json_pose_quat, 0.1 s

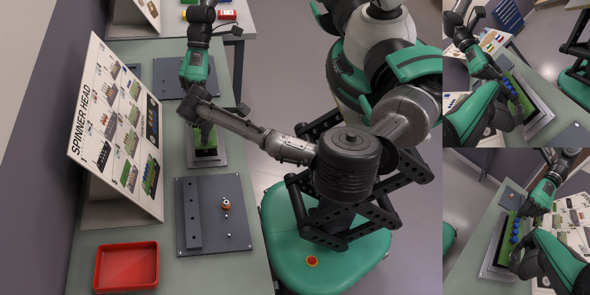R 472 -77 76, 0 -1 -100, 24 97 0, 9, tips 15 30 124, 15 64 125, 7 44 63, -10 42 57, -22 41 52. L 473 80 78, 1 2 -100, 15 99 2, 9, tips 14 -31 124, 16 -65 125, 7 -44 63, -10 -41 57, -22 -41 52. Base. Camera 522 783 808, -9 -67 -74, -99 11 2
{"right": {"position": [0.472, -0.077, 0.076], "rotation": [0.002, 0.122, 0.992, -0.003], "gripper": 0.009, "thumb": [0.015, 0.030, 0.124], "index": [0.015, 0.064, 0.125], "middle": [0.007, 0.044, 0.063], "ring": [-0.010, 0.042, 0.057], "little": [-0.022, 0.041, 0.052]}, "left": {"position": [0.473, 0.080, 0.078], "rotation": [0.005, 0.076, 0.997, 0.009], "gripper": 0.009, "thumb": [0.014, -0.031, 0.124], "index": [0.016, -0.065, 0.125], "middle": [0.007, -0.044, 0.063], "ring": [-0.010, -0.041, 0.057], "little": [-0.022, -0.041, 0.052]}, "base": [0.000, 0.000, 0.000]}

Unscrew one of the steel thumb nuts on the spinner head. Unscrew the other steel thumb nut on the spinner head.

{"right": {"rotation": [0.003, -0.095, 0.995, -0.002], "gripper": 0.000, "thumb": [0.017, 0.052, 0.117], "index": [0.018, 0.043, 0.118], "middle": [0.007, 0.045, 0.063], "ring": [-0.010, 0.042, 0.056], "little": [-0.022, 0.042, 0.051]}, "left": {"position": [0.472, 0.080, 0.078], "rotation": [0.009, -0.133, 0.991, 0.002], "gripper": 0.000, "thumb": [0.019, -0.053, 0.116], "index": [0.018, -0.044, 0.118], "ring": [-0.010, -0.042, 0.056], "little": [-0.021, -0.041, 0.051]}}
